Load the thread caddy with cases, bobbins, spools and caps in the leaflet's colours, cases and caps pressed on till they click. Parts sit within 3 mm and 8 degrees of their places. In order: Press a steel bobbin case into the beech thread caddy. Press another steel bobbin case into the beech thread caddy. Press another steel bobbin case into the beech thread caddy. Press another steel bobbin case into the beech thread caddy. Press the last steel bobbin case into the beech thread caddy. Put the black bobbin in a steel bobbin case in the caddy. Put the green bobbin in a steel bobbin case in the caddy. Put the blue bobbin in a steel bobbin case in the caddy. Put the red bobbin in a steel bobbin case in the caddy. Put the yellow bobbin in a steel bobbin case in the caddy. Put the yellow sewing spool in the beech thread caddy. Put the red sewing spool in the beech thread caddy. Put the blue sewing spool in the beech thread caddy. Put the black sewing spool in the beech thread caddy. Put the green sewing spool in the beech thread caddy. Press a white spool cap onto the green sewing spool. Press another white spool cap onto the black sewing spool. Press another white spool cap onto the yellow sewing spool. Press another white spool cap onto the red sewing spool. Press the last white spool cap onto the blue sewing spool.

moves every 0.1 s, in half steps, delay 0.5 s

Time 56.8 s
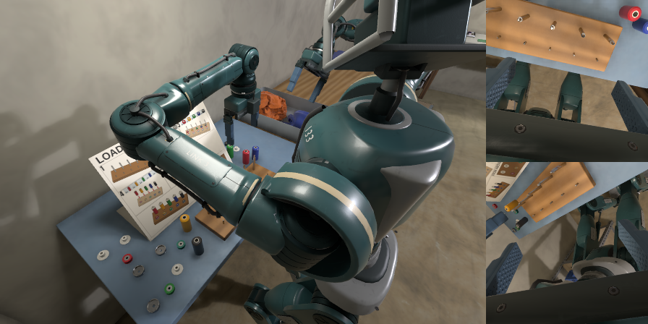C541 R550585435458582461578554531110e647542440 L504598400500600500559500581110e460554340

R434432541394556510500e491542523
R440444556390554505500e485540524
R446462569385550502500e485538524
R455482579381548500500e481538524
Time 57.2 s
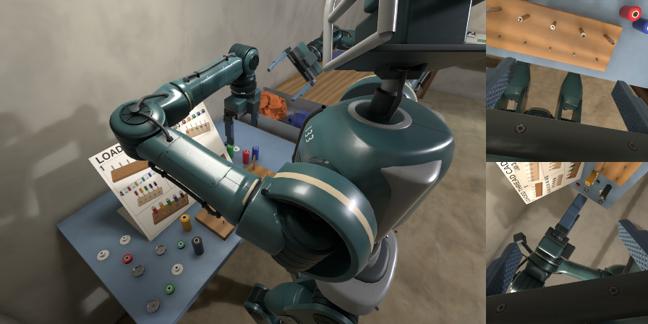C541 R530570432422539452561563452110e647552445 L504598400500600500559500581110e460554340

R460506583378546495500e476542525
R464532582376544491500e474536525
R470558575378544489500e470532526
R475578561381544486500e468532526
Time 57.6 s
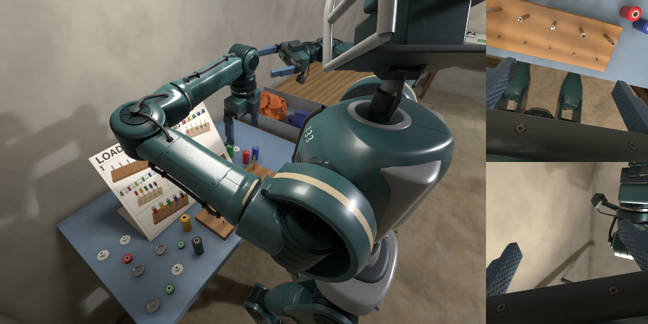C541 R516559443404503472528500404110e644561451 L504598400500600500559500581110e460554340

R484592546383542484500
R492604531388544480500
R500606516390546477500e463518521 Le500500498
R510602497394546475500e463508521
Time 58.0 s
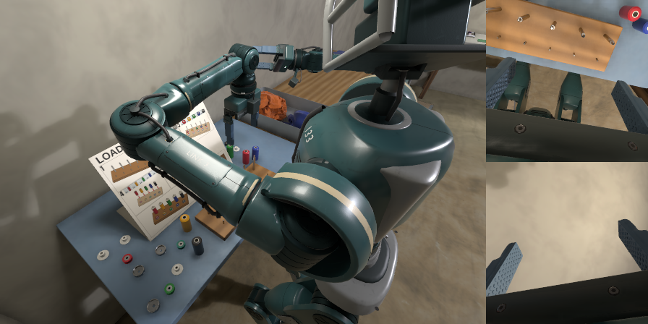C541 R509566461400500508495421439110e639568456 L504598400500600500559500581110e460554340

R519594482399550472500e461508521
R527590467407550469500e461504521
R534576458420548467500e463496519
R543564451432544462500e464496515
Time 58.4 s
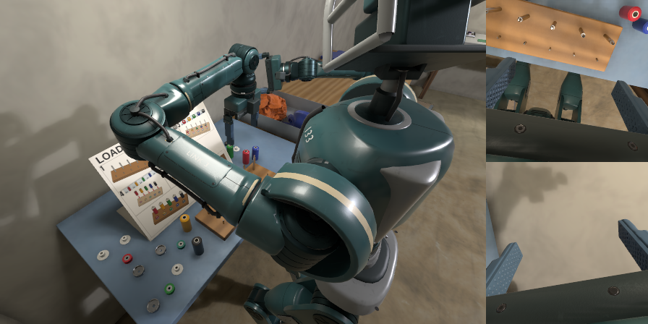C541 R507587468409531529476406524110e631574461 L504598400500600500559500581110e460554340

R548552448443542460500e466494513 Le500500500
R552542449451540461500e468488514
R555532453461536460500e470488512
R556522457469532461500e472490510
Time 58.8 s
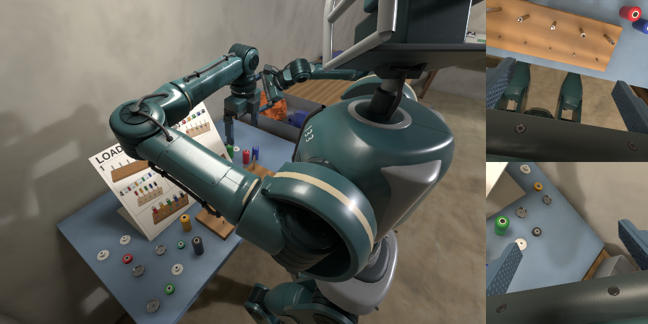C541 R511604462428565526480445581110e625575464 L504598400500600500559500581110e460554340

R554514461477530462500e473488508 Le500500500
R549506466483526465500e477488507
R544502474486520470500e479488503
R537498481491516475500e485490504
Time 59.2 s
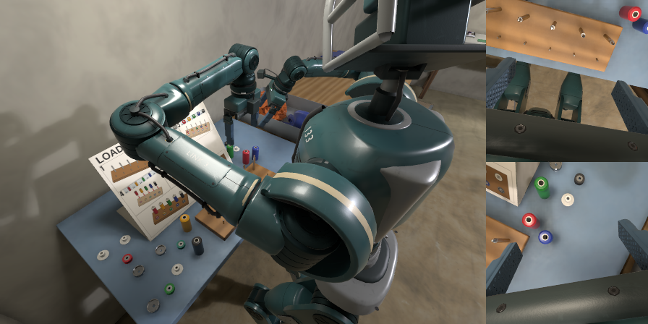C541 R524615450462592511503489599110e616573467 L504598400500600500559500581110e460554340

R530498486495514481500e490494503
R522498489496510485500e492492501
R513498492497506490500
hold
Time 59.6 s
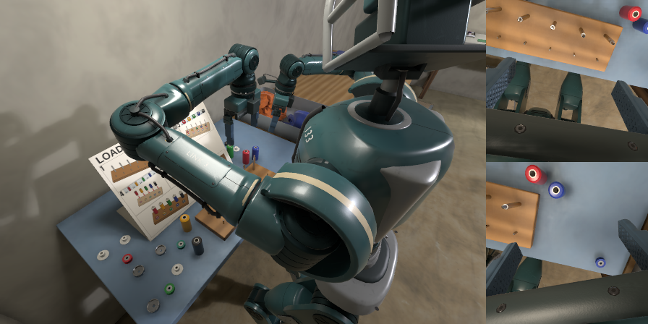C541 R534617443485599503520500598110e613571469 L504598400500600500559500581110e460554340

hold
R502502500
hold
hold
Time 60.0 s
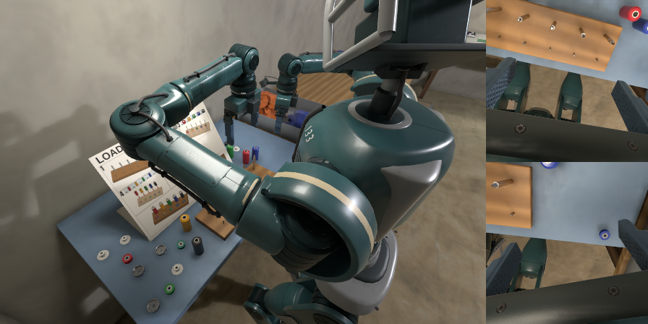C541 R540617440500600500529500596110e610568469 L504598400500600500559500581110e460555340

hold
R486484514500492500460 L487510476500502500460
R470474528500482502460 L471524450500504500460
R453492536500476502460 L459536432500504500460
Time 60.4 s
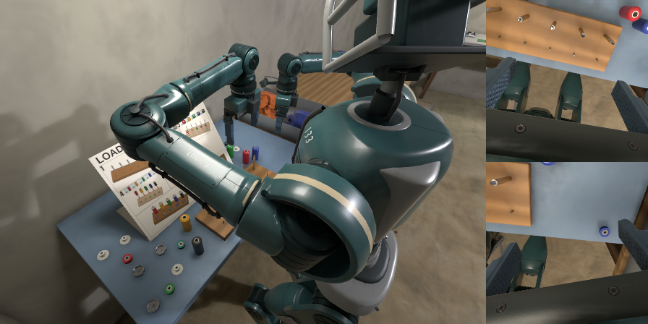C541 R540616440500600500530500596110e610568469 L504598400500600500559500581110e460555340

R440522540499472504460 L456544425500506500460
R438544540499472504460 L452550421500506500460e466528409
R441554534501472504463 L450552420498506500461
R439556530501470504500 L448550424498506500500
R435556531499470504500 L445552428500506500500
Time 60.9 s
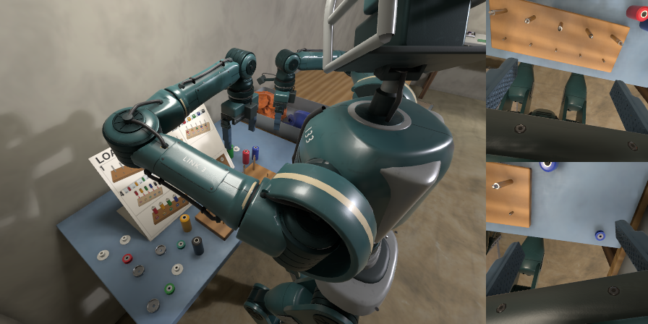C541 R536613444499600500521501598095e606568470 L499602393500600501560499580097e454558331

R431552533499470504500 L441552431500506500500
R431548531501472504500 L438550435498506500500
R429548531501472504500 L432550438498506500500
R427544530501470504500e435512491 L429550442500506500500
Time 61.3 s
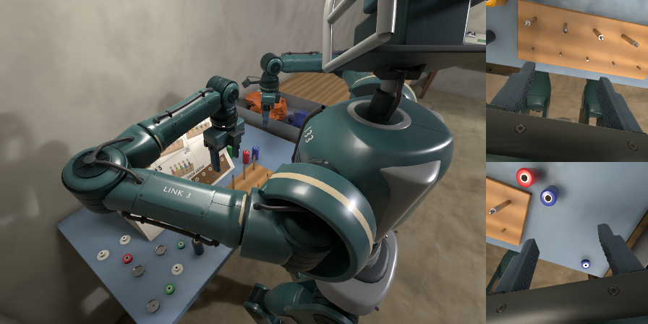C541 R524622452498600499502501600063e599570471 L490611378500600501564499577065e449563315

R425544528501470504500 L425548447500506502500e519514420
R424542524501470506500 L422548449500506502500e521508434
R425546516499470506500 L424552453500506500500
R426550506499472504500 L425558455500506500500
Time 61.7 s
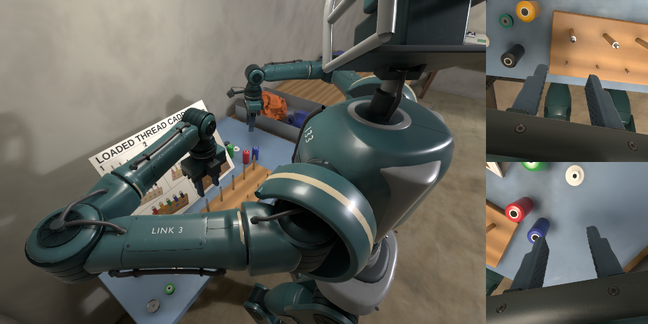C541 R510633458496600497480502598044e587575471 L477623363501600500567499574044e447571293

R429552490501472504500 L429566460500506500500
R435550475501472504500 L438572465500506500500
R448544465501474504500 L459572476500504502500
R465536463501478504500 L476566485500504502500
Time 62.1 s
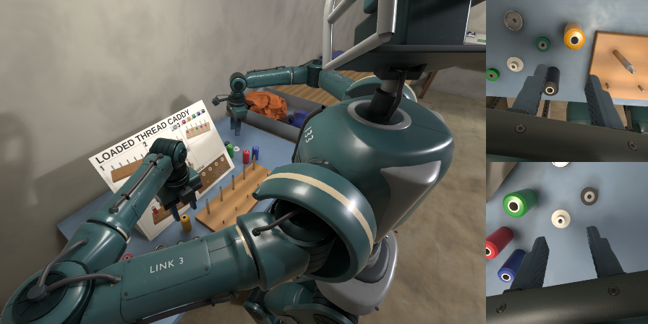C541 R494643464495600496458501591044e572578468 L461634350500600500571500571044e451575276

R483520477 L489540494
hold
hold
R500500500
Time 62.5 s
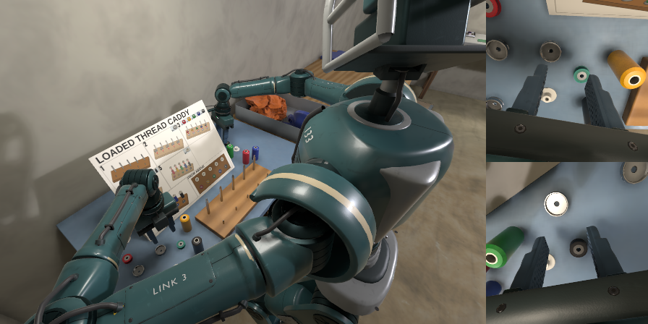C541 R478655462494600494437501578044e554586459 L444650341501600500574500567044e455580268

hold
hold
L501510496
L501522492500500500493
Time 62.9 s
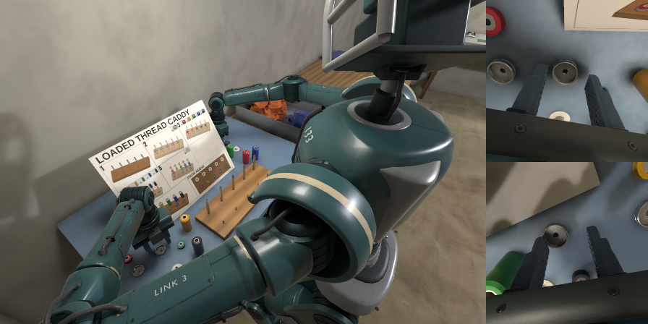C541 R475659458493600494432500573044e552588458 L442657339500600500575500566044e455582268

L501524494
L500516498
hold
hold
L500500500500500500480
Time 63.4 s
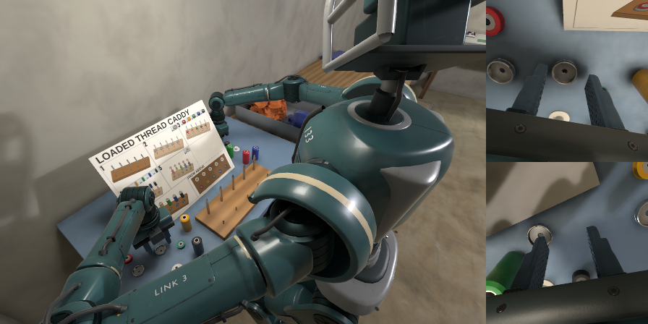C541 R475659458493600494432500573044e552588458 L442659339500600500575500566044e455582268

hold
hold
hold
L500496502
